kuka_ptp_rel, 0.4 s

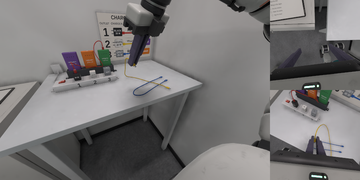R joints 151 51 -111 104 -65 87 38, 455 -231 143, 45 9 -89, 21 -98 1, 10. L joints 139 51 -106 95 -57 110 -134, 400 280 94, 0 0 -100, 0 -100 0, 128. Torso joints 111. Base. Head -32 34. Camera 145 -47 249, 70 -44 -56, -53 -85 0

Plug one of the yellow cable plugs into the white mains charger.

R: PTP_REL {A1 0.35, A2 -9.02, A3 1.16, A4 3.89, A5 -17.14, A6 -12.97, A7 20.84}
R: GRIP(0.0)
